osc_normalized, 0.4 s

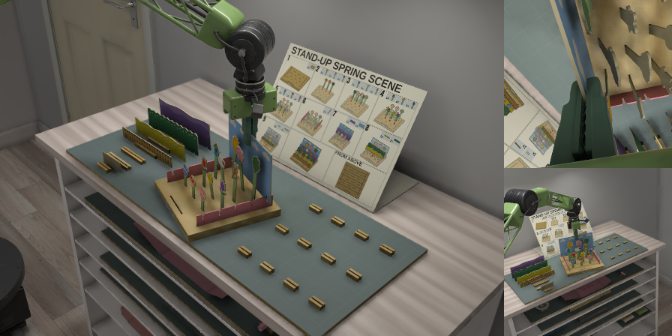R 1100 -22 141, 0 0 -100, -73 -69 0, 1. Base. Camera 1442 -1122 806, -25 81 -53, 95 30 1

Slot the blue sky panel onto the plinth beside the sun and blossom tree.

[0.000, -0.001, -0.103, 0.000, 0.000, 0.000, 1.00, 0.000, 0.000, 0.000]
